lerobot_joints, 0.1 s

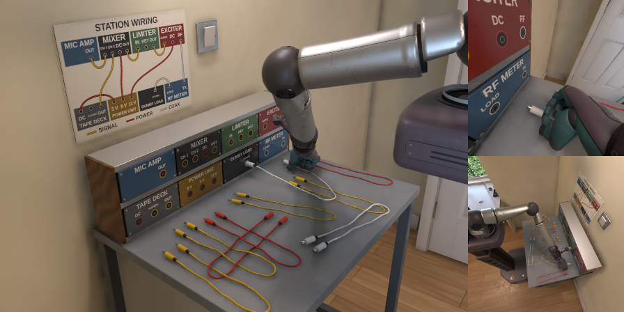R joints -16 103 -51 76 144 7 -13, 599 -261 -4, 45 -1 -89, -1 -100 0, 0, tips 17 37 105, 19 52 107, 6 43 69, -10 40 62, -21 39 56. Torso joints 849. Base. Camera -76 785 594, 61 -68 -41, -76 -65 -3
{"j1.pos": -16.4, "j2.pos": 103.3, "j3.pos": -50.5, "j4.pos": 76.1, "j5.pos": 144.0, "j6.pos": 6.8, "j7.pos": -13.3, "grip.pos": 0, "thumb_x.pos": 17.4, "thumb_y.pos": 37.4, "thumb_z.pos": 105.2, "index_x.pos": 19.2, "index_y.pos": 52.2, "index_z.pos": 107.1, "middle_x.pos": 6.5, "middle_y.pos": 42.9, "middle_z.pos": 69.1, "ring_x.pos": -9.6, "ring_y.pos": 39.8, "ring_z.pos": 62.3, "little_x.pos": -20.6, "little_y.pos": 39.2, "little_z.pos": 55.7, "t1.pos": 849.0, "forward.pos": 0.0, "left.pos": 0.0, "turn_left.pos": 0.0}

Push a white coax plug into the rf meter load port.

{"j1.pos": -16.3, "j2.pos": 103.6, "j3.pos": -50.7, "j4.pos": 76.1, "j5.pos": 144.2, "j6.pos": 7.3, "j7.pos": -13.2, "grip.pos": 0, "thumb_x.pos": 20.4, "thumb_y.pos": 56.4, "thumb_z.pos": 93.7, "index_x.pos": 23.2, "index_y.pos": 34.7, "index_z.pos": 94.6, "middle_x.pos": 6.4, "middle_y.pos": 42.9, "middle_z.pos": 66.1, "ring_x.pos": -9.6, "ring_y.pos": 39.8, "ring_z.pos": 59.3, "little_x.pos": -20.4, "little_y.pos": 39.2, "little_z.pos": 54.6, "t1.pos": 848.9, "forward.pos": 0.1, "left.pos": 0.0, "turn_left.pos": 0.0}
